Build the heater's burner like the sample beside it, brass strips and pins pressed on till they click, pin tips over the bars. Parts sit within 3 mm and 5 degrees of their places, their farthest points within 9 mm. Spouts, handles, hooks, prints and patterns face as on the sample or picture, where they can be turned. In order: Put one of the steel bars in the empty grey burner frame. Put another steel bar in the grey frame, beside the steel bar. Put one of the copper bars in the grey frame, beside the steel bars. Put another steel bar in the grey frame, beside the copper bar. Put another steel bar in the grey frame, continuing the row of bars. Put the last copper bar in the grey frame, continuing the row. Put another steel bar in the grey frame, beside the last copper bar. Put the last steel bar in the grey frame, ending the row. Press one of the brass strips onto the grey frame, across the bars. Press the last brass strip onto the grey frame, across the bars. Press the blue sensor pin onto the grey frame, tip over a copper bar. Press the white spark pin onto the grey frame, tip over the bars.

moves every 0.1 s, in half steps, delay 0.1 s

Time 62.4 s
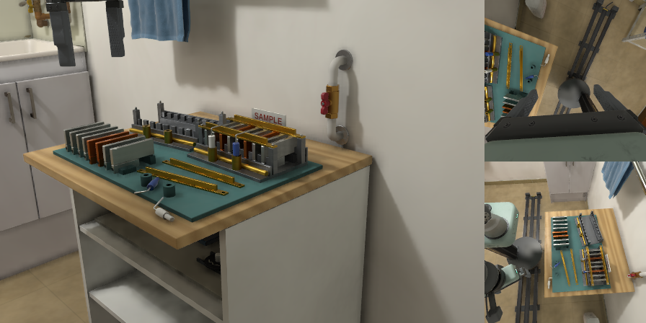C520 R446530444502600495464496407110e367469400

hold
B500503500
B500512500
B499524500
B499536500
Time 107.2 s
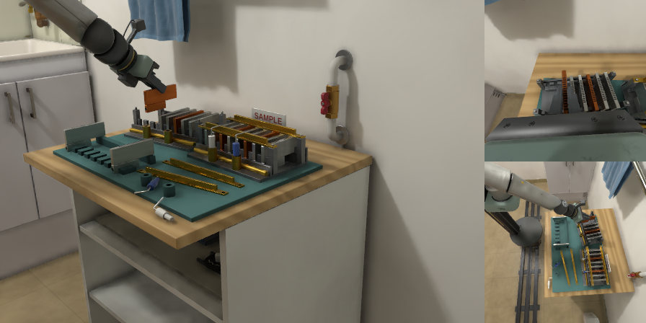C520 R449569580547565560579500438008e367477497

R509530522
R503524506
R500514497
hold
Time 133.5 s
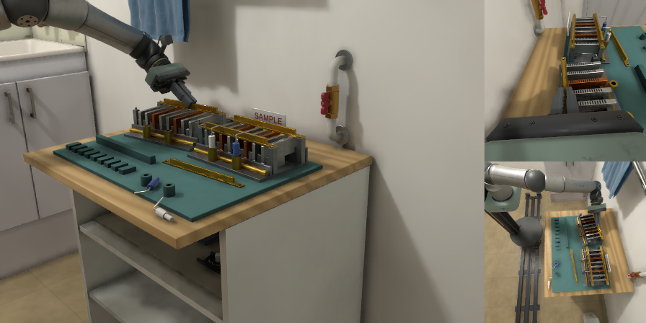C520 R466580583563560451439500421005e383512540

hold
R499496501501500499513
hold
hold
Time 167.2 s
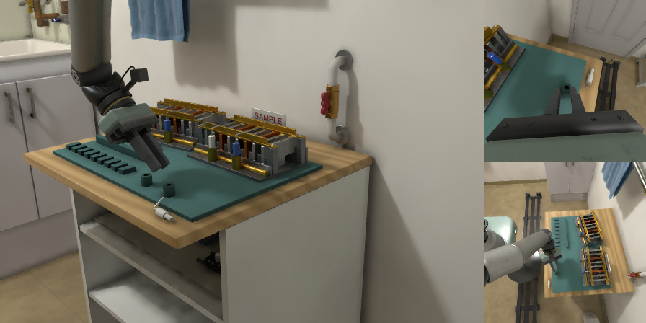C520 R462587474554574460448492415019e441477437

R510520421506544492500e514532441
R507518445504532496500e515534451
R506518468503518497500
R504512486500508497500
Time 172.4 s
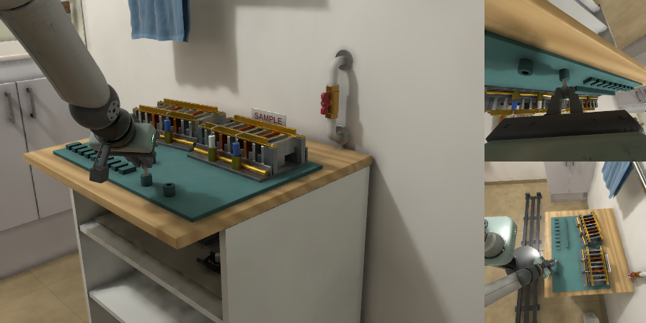C520 R451589491514568572402500519013e425481392

R500514500e511502509
Re504500504
hold
hold
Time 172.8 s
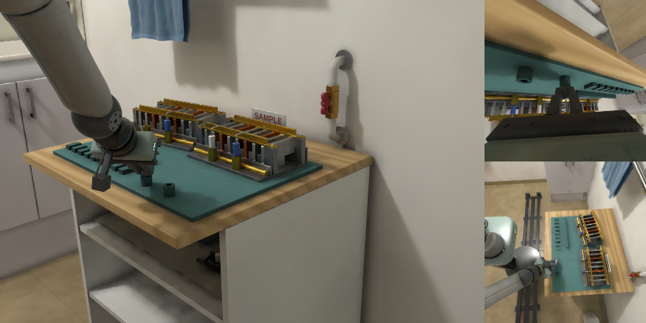C520 R451591491514568572402500519013e426482393

hold
R500502500499500499510
R500502500499500499509
R500502500499500501500
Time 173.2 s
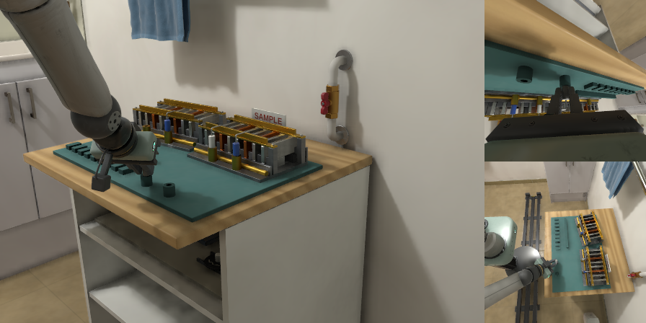C520 R451591491515568572402501519013e427480394

hold
hold
hold
R500496497
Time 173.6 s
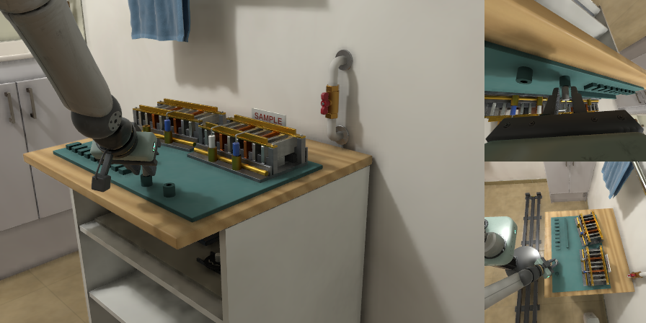C520 R451591491514568572402500519022e427481394

R496488487e478520455
R494478478
R494464473
R495456477496496498500e444524435
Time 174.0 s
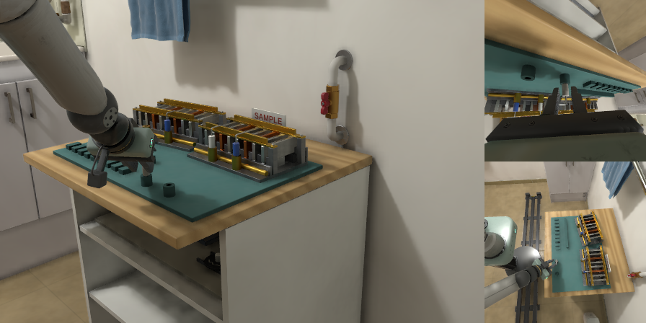C520 R450586487514568572402500519022e419487381

R496462490483488493500e471478491
R494476508467478490500e502434552
R492490515451468485500e520408600
R494498514443462482500e525402629
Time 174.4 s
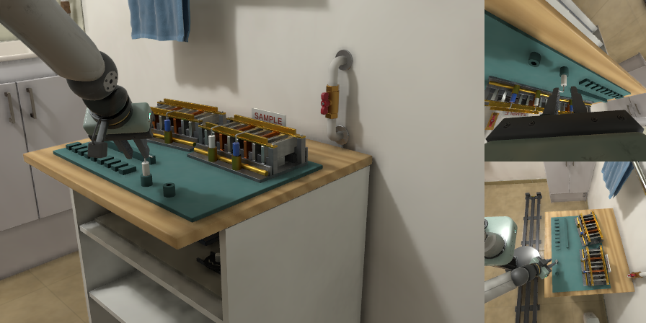C520 R449581487510582556401510502022e417475389

R495502512439462480500e521412643
R495504512436464480500e517430644
R497502511436466480500e513450642
R498498513435468478500e514468638
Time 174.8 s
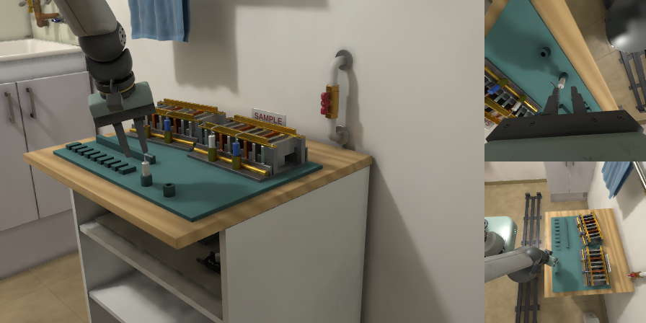C520 R448581489513598515407518467022e421460420

R499496511435470475500e520486633
R501496513435472475500e535510622
R502496511435474475500e541530622
R502500511436476474500e542544624
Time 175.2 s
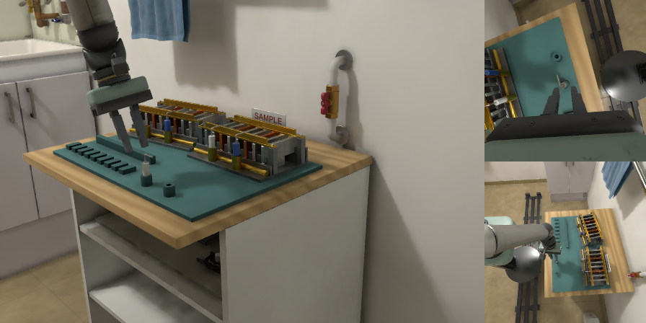C520 R448580492532590472420510441022e427460447

R499510511444480477500e551564605
R500520508458486484500e557576572
R501526504479494492500e543562536
R499522501494498497500e528538510
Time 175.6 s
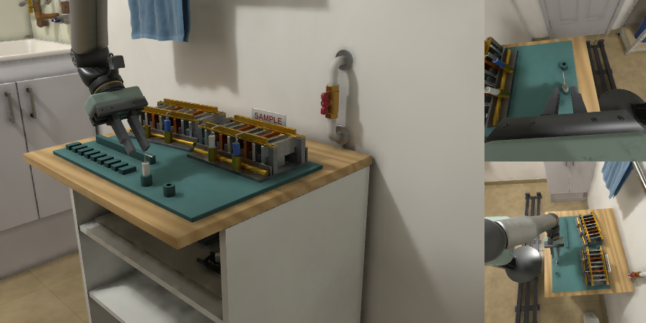C520 R448583494547573451428500431022e437474463

R499512499
hold
hold
R506508495499500501500e510512493
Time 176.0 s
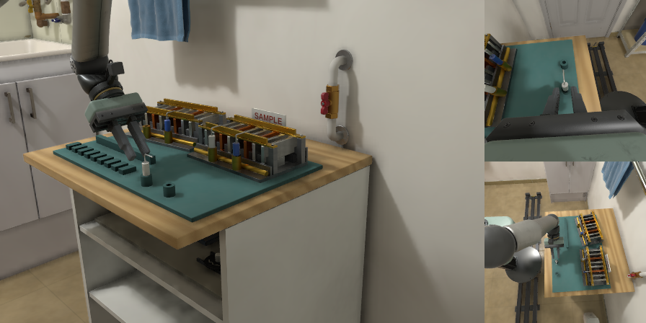C520 R448585494548573451428500431022e439476464

R510516491499498501500e520524487
R513522485e527534479
R513524485500498500500e531540475
R513522488500498500500e527538476
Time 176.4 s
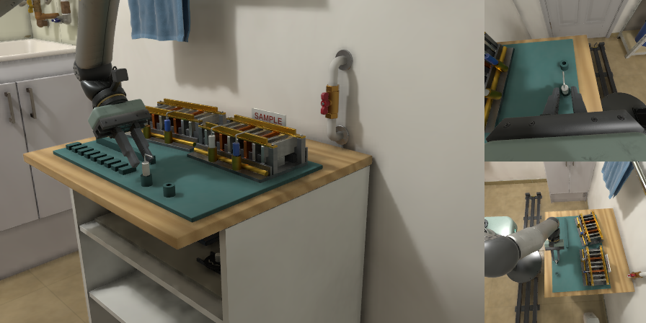C520 R451589491548573451429499430022e445483459

R510516491499498499500e519530485
hold
R501502499
hold
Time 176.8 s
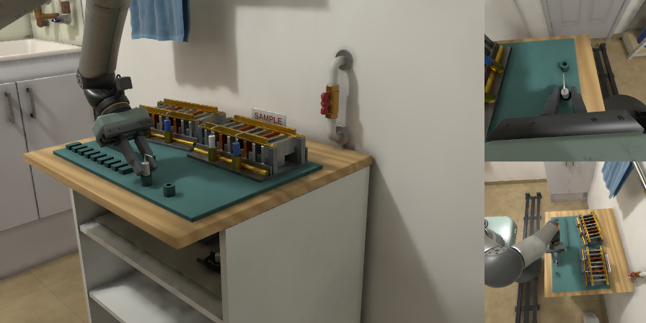C520 R452591490548573451429499429022e447487457

hold
R500500500500500500478
hold
hold
hold
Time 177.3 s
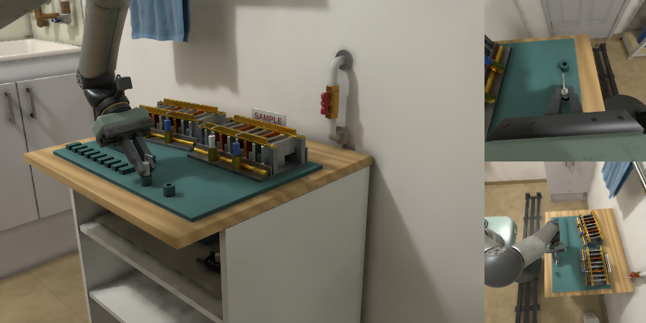C520 R452591490548573451429499429013e447487457

R500492500
R500476500
R500464506500494500500
R502460517503484497500
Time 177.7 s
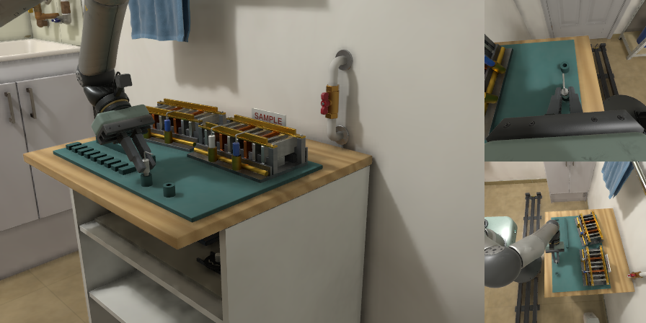C520 R452588490549573451430499429013e445483456

R506464540506468492500
R510472564508448488500
R510482583511432485500e499498499
R508488590512426484500e512518486
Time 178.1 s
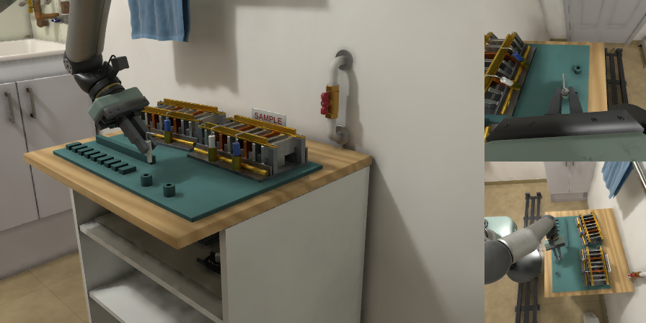C520 R454581501565570472455507411013e442479456

R504490596511426482500e525536483
R496488606509426481500e520530493
R487488614505430479500e521536511
R476486619498442477500e515542543
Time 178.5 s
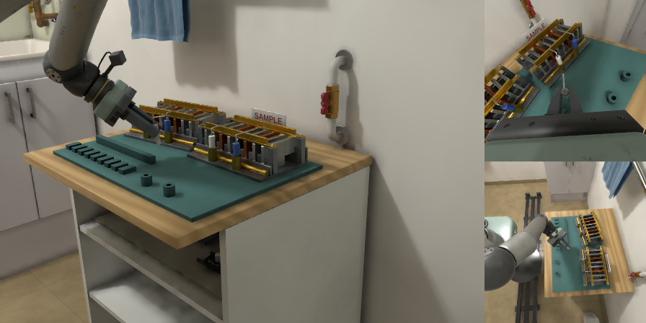C520 R454578523577561517510516402013e447486455

R467488624494448481500e500522559
R460490625486448491500e486496556
R459494615479446503500e481480533
R461500603472442514500e484476509
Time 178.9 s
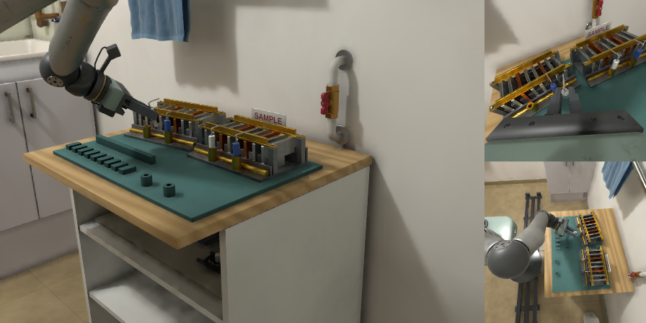C520 R446576550571556543549505413013e445486466

R466504585474444518500e487478498
R473512565481454517500e491488502
R482520543488470514500
R493524519494486508500
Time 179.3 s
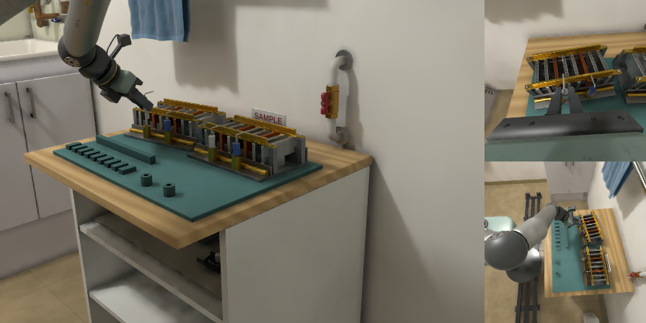C520 R440578567545571554577500436013e443484468

R498520504497496503500
R500510500
hold
hold
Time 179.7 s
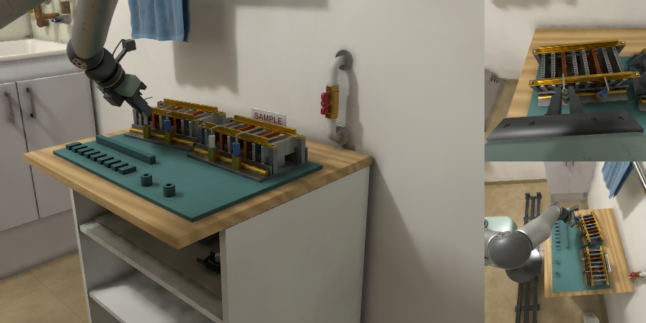C520 R439581568542573554579500439013e444486468

R500506497
R499510496501498501500
R500514497
R500516500
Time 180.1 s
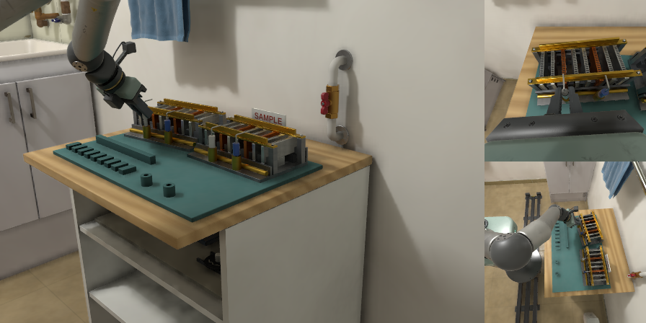C520 R439583567541573555580501440013e445488468

R500516500
R500512500
R500510500
R500504500499500501500
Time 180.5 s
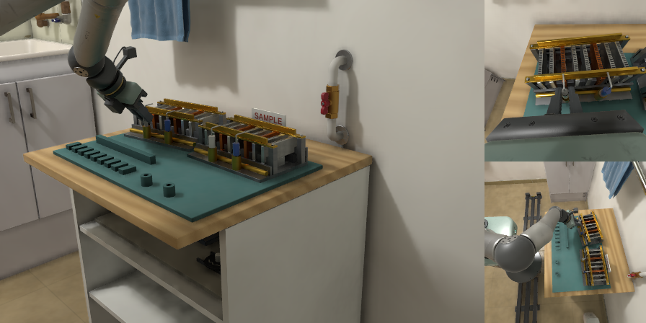C520 R439585567541573555580501440013e446490469

hold
hold
R500508500
R500514500
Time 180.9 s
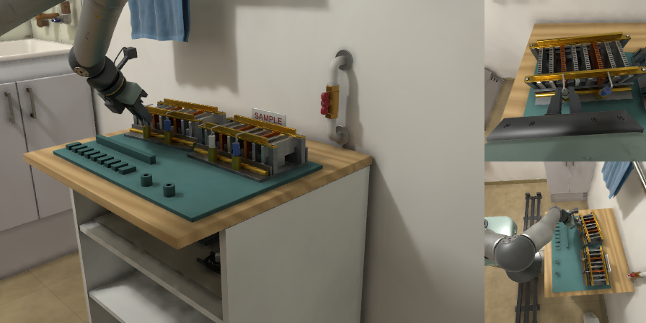C520 R439586567541573555580501440013e446490469

R501518501
R503522503
R504524504
R504524504
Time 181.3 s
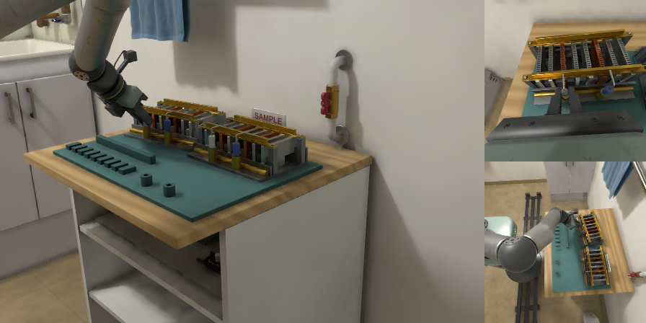C520 R439587568541573555580500440013e447492469

R505524506
hold
hold
R503516503
R501508501e497496503
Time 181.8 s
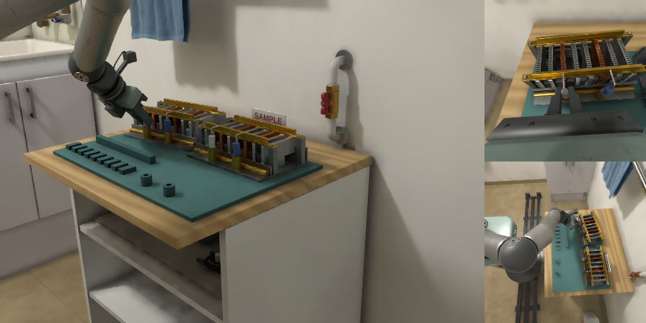C520 R439587568541572555580500440013e447492469

R499502499e496490501
R499496499
hold
hold
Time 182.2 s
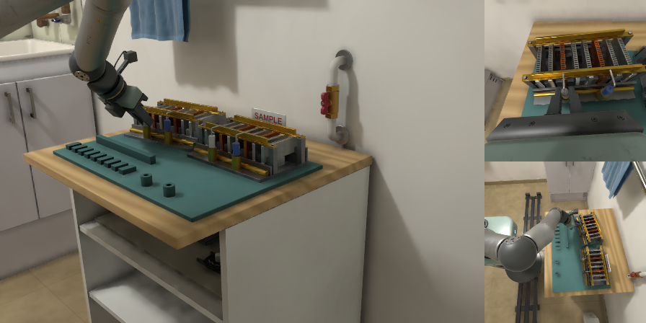C520 R439587568541573555580501440013e446491469

R497496497500500500511
hold
hold
hold
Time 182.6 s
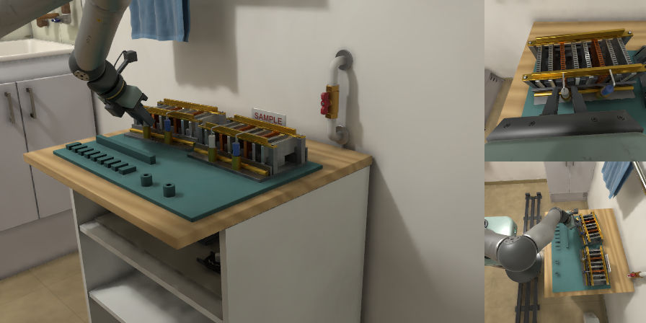C520 R439587567541573555580501440024e446491469

R500498500
R495490494
R489482488
R485470481
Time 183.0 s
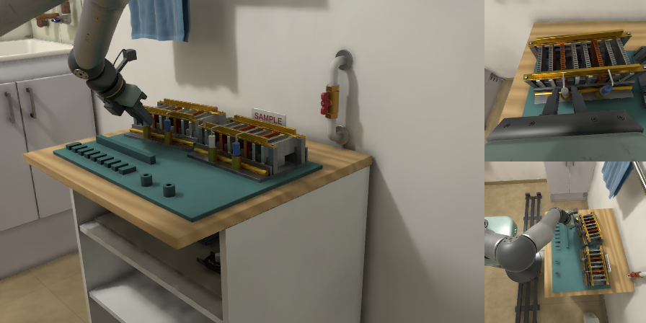C520 R438585566541573555580501440024e446489468

R484456477
R490440482
R493430490e462434473
R488428481
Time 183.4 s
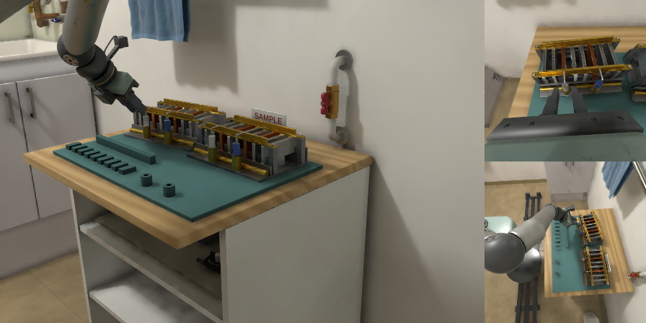C520 R435574562541573555580501440024e440477462

R480432469
R476446462
R476462462
R482476471
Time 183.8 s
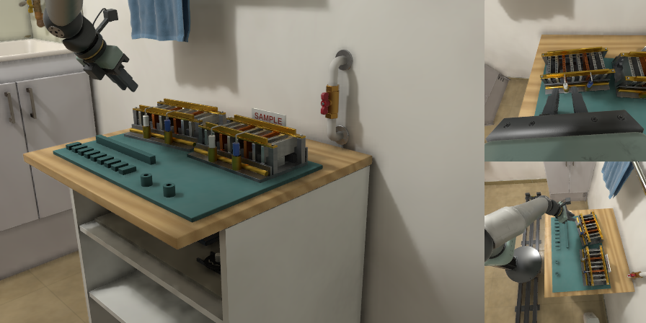C520 R431561556541573555580501440024e431465453

R490486482
R495494494
hold
hold
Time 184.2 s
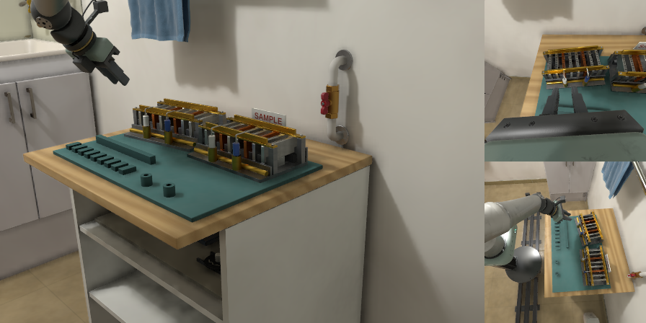C520 R429558552541573555580501440024e429463450

hold
hold
hold
hold
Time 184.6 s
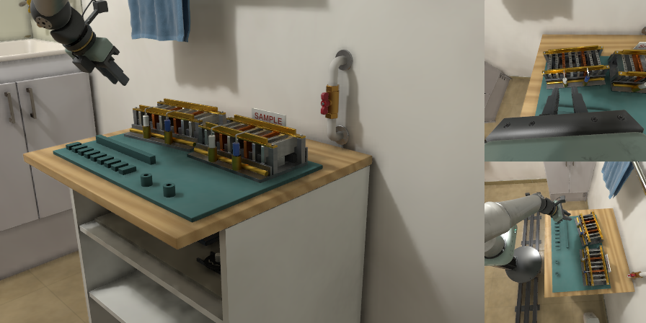C520 R429558552541573555580501440024e429463451

hold
hold
hold
hold
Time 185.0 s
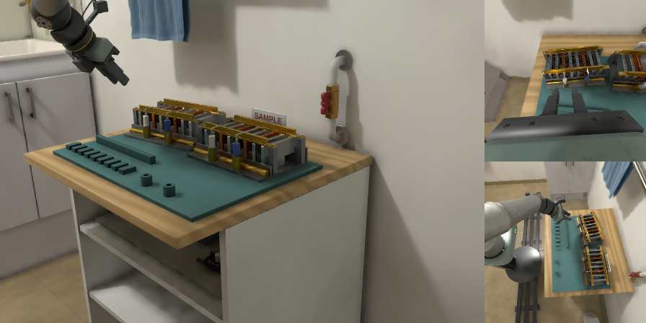C520 R429558552541573555580501440024e429463451

done
